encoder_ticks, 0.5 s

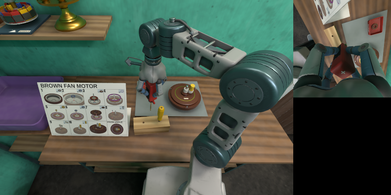R joints 8 -58 -1 101 2 80 100, 432 221 1090, 1 0 -100, 62 -78 1, 34, tips 0 -25 156, 28 0 156, 0 28 156, -26 0 157. Torso joints 589. Base. Head 9 51. Camera 15 175 1555, 62 10 -78, 16 -99 0
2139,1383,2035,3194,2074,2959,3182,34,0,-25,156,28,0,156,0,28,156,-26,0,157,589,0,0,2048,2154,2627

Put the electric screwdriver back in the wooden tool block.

2064,1358,1967,3270,2062,2953,3557,19,0,14,128,-26,0,109,0,-27,108,27,0,108,589,0,0,2048,2153,2627
